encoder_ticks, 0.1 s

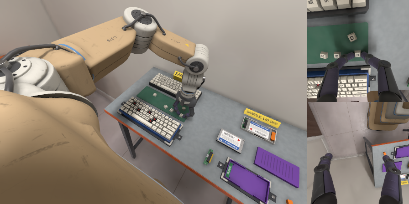R joints -24 132 19 116 -61 28 49, 326 -427 220, 0 0 -100, 0 100 0, 126, tips 0 -74 146, 0 74 147. L joints 90 25 -113 82 -66 3 -112, 428 248 19, 0 0 -100, 18 -98 0, 14, tips 0 15 146, 0 -16 147. Torso joints 556. Base. Head 48 50. Camera 70 56 571, 43 48 -77, 74 -67 0
1769,3546,2267,3366,1348,2363,2610,126,0,-74,146,0,74,147,3070,2336,757,2977,1292,2078,769,14,0,15,146,0,-16,147,556,0,0,2048,2594,2618

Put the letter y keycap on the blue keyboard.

1769,3546,2267,3366,1348,2362,2610,126,0,-74,146,0,74,147,3069,2336,757,2978,1293,2076,770,0,0,10,146,0,-11,147,556,0,0,2048,2592,2617
